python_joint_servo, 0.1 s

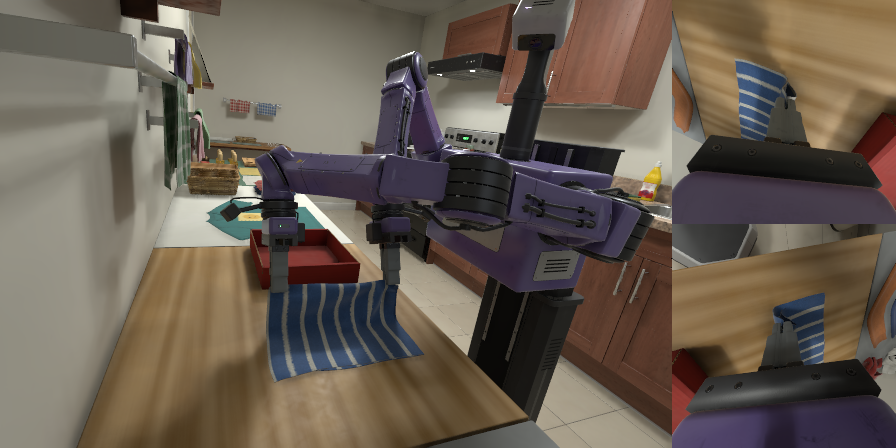R joints 153 2 43 124 5 -26 43, 344 53 86, 0 41 -91, -2 91 41, 2. L joints 102 4 74 61 -41 -122 -84, 577 57 88, 0 33 -94, 1 -94 -33, 2. Torso joints 647. Base. Camera 690 623 393, -33 -90 -30, -94 31 11
right.servo_j([2.665, 0.043, 0.746, 2.159, 0.093, -0.453, 0.747])
right.gripper.move(0.002)
left.servo_j([1.783, 0.077, 1.289, 1.059, -0.718, -2.129, -1.468])
left.gripper.move(0.002)
torso.move(0.647)
base.move(0.000, 0.000, 0.000)

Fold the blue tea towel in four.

right.servo_j([2.628, 0.063, 0.686, 2.207, 0.049, -0.393, 0.689])
right.gripper.move(0.001)
left.servo_j([1.731, 0.019, 1.294, 0.999, -0.765, -2.061, -1.496])
left.gripper.move(0.000)
